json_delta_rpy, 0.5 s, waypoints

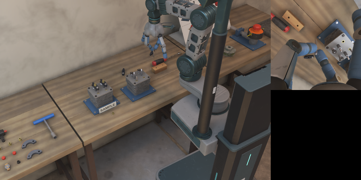R 465 99 1049, 1 0 -100, -10 100 0, 1, tips 0 -10 157, 98 0 155, 0 10 157, -99 0 155. Base. Camera -764 876 2018, 66 -35 -66, -49 -87 -2

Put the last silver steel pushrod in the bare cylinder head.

{"arm": {"position": {"x": -55.2, "y": 91.6, "z": -2.8}, "rotation": {"roll": 0.0, "pitch": 0.1, "yaw": -0.5}, "grip": 0.00, "thumb": {"thumb_x": 0.0, "thumb_y": 7.8, "thumb_z": -3.9}, "index": {"index_x": -0.8, "index_y": 0.0, "index_z": 0.6}, "middle": {"middle_x": 0.0, "middle_y": -11.6, "middle_z": -6.7}, "ring": {"ring_x": 0.8, "ring_y": 0.0, "ring_z": 0.6}}, "base": {"forward": 0.2, "left": 0.0, "turn_left": 0.0}}
